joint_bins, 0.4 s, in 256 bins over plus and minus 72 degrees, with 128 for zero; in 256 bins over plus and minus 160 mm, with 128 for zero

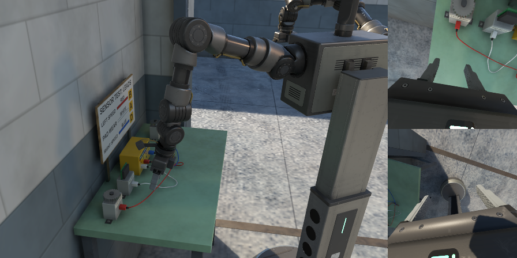R joints 121 11 -110 87 -78 31 164, 549 -110 436, 0 0 -100, 0 -100 0, 110. L joints 17 114 -116 105 16 -4 -39, 20 734 173, 13 23 -97, 87 -50 0, 60. Torso joints 917. Camera -951 980 869, 83 -33 -44, -36 -93 3

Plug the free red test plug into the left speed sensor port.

done
